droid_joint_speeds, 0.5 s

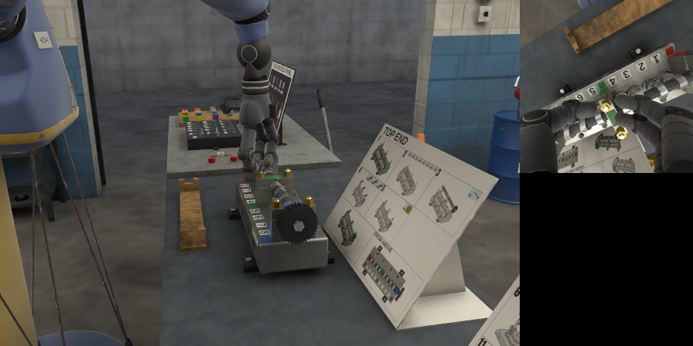R joints 112 49 -121 118 -71 5 94, 669 -297 179, 1 0 -100, 46 89 1, 26, tips 0 -25 158, 15 23 160, -15 24 160. Torso joints 744. Base. Camera 561 -1335 513, 10 94 -31, 99 -11 -2

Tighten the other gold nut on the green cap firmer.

[-0.02, 0.01, 0.00, 0.00, 0.02, -0.03, -0.01, 0.83, 0.000, 0.000, 0.000, 0.000, 0.000, 0.000, 0.000, 0.000, 0.000, 0.000, 0.000, 0.000, 0.000]
